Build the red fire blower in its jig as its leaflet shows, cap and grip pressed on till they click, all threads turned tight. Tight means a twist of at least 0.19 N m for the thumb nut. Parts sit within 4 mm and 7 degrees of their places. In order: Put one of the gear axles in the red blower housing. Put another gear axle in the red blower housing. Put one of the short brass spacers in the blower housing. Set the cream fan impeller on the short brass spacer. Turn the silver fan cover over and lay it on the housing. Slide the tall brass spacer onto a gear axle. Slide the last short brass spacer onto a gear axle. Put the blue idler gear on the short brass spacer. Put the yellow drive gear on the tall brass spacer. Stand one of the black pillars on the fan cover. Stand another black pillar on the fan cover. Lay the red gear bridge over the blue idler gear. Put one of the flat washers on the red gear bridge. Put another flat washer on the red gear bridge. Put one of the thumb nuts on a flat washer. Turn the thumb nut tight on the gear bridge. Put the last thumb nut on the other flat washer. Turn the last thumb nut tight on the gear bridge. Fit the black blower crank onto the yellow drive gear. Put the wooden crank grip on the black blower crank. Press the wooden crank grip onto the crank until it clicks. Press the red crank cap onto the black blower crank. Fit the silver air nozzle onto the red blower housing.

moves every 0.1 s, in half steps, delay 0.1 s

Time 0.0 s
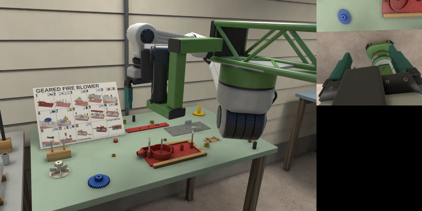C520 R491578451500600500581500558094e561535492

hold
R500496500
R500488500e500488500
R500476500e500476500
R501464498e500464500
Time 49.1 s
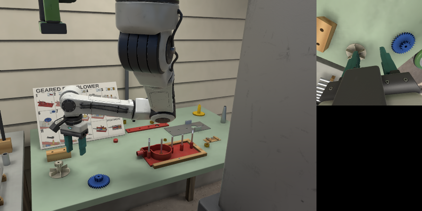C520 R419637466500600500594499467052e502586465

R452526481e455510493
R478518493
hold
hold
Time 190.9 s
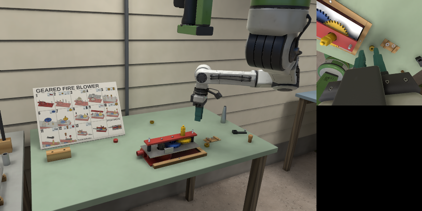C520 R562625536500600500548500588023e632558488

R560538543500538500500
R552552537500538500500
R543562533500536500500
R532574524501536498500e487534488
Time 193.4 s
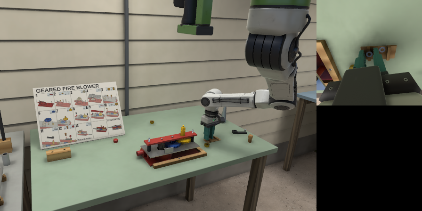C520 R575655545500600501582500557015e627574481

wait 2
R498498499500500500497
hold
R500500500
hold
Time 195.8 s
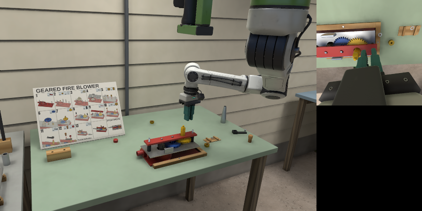C520 R542620523500600501582500557012e621566491

hold
R503504502500508500522
R506508505500518500500
R511514506500528500500
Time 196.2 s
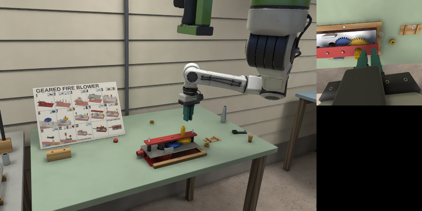C520 R542621524500600501586500552012e621567490

R512516507500536500500
R512518507500538500500
R512518507500538500500
R514518508500538500500
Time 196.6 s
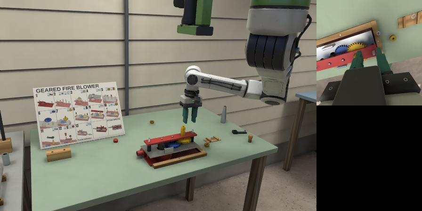C520 R545624525500600500596500527034e621572486

R513518510500538500500e501518486
R511518508500538500500e500516487
R512520507500538500500
R512520507500540500500
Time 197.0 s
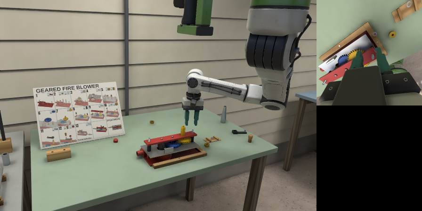C520 R547629527500600500600500500034e621576483

R512520507500540500500
R511520506500538500500
R512520507500538500500
R510520507500538500500e495518486
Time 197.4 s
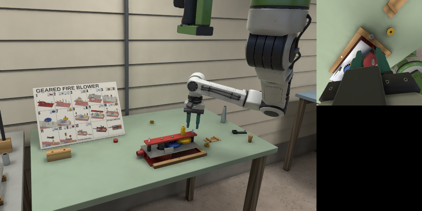C520 R550633529500600500596500471034e619582479

R510520507500538500500e495516486
R509520504500538500500
R509520504500538500500
R509522504500538500500
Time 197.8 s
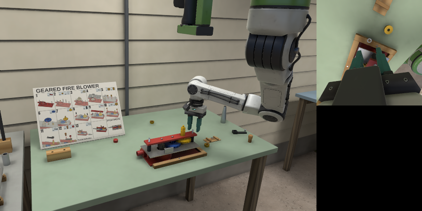C520 R552637530500600499584500446034e618586476

R506522505501538498500
R505522504501538498500
R505522504500538500500e489518484
R506524502500538500500e489516484
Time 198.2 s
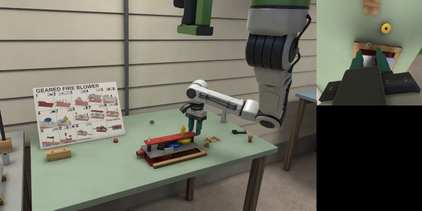C520 R553642531500600500565500424034e615590472

R503524500500536500500e488518483
R500518500502530501500e488516486
R500512500502522501500
R500506500500512500500
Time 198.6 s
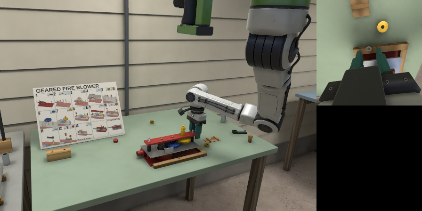C520 R554646531500600500546500411034e613593469

hold
hold
hold
R500510503
R500522503
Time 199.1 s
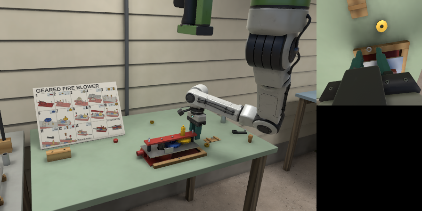C520 R553648531500600500546500411034e612594469

R500530500
R500528500
R500522500
R500514500
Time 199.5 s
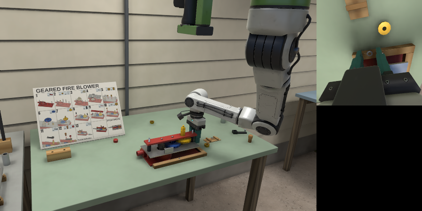C520 R553653531500600500546500411034e611595468

hold
R500502500
hold
hold
R500500500500500500478
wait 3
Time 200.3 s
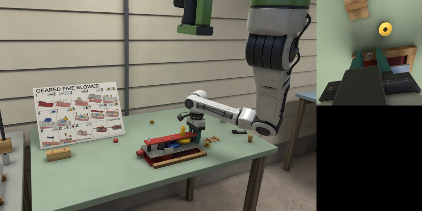C520 R553654531500600500546500411033e611595468

hold
hold
hold
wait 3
R500486500
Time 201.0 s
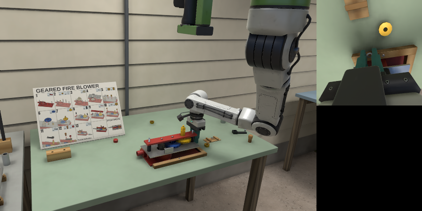C520 R553654531500600500546500411015e611595468

R500468500e510492507
R500440500e513486512
R500416500e514482518
R500404500e523466530
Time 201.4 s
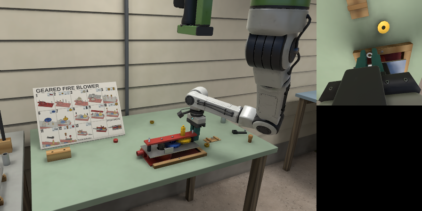C520 R553645531500600500546500411015e613593470

R500408500e539444545
R500424500e542438547
R501446498500500500500e532448537
R501472498e518470519
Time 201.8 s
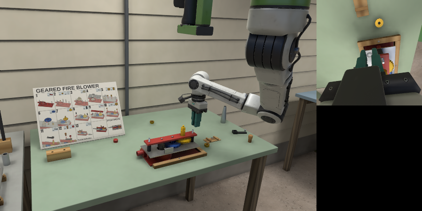C520 R553628531500600500546500411015e620582479

R500490500
hold
hold
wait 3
Re510480510
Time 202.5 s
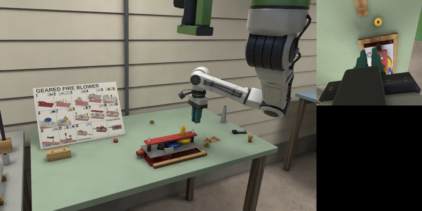C520 R553625531500600500546500411015e621580480

Re520462520
Re526452525
Re522452524
hold
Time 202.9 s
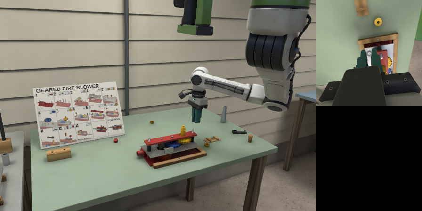C520 R553626531500600500546500411012e625572484

hold
hold
hold
R489480492500496500500e500488510
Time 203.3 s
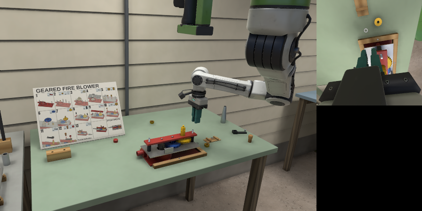C520 R553626531500600500546500411012e625571485

R481470488500492500500
hold
R497496498
hold
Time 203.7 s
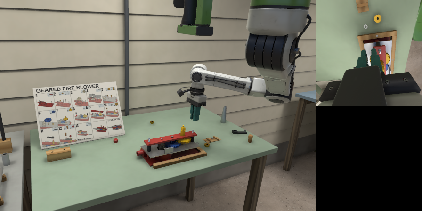C520 R551622530500600500549500413012e625569487

R502506501500500500522
R508524506
R516548512
R522570517
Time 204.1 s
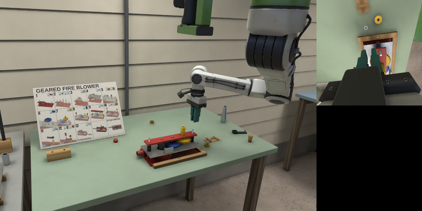C520 R553627531500600500549500413012e625570485

R524582521e498522483
R526588522e495520486
R524582518e494520488
R517566511
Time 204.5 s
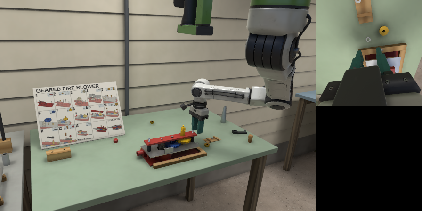C520 R558645535500600500549500413034e624575482

R508542506
R503520502
hold
hold
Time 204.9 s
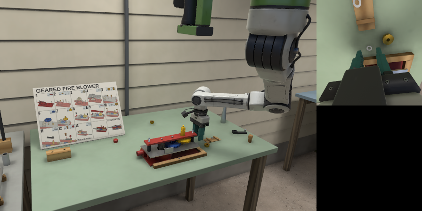C520 R559651536500600500549500413034e623577481

hold
R498512499
R498524499
R498530499
R500528500
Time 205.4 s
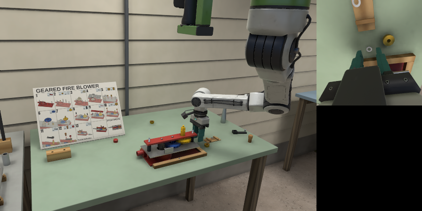C520 R559655536500600500549500413034e622579480

R500522500
R500514500
hold
hold
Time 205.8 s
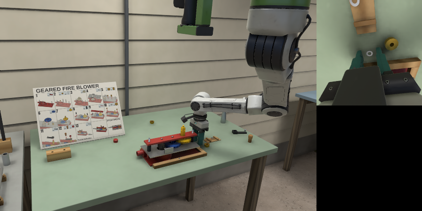C520 R559658536500600500549500413034e621580480

hold
R500500500500500500479
hold
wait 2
R500500500
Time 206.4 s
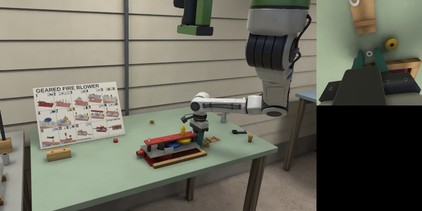C520 R559658536500600500549500413014e620580480

hold
hold
hold
R501484498e507488508
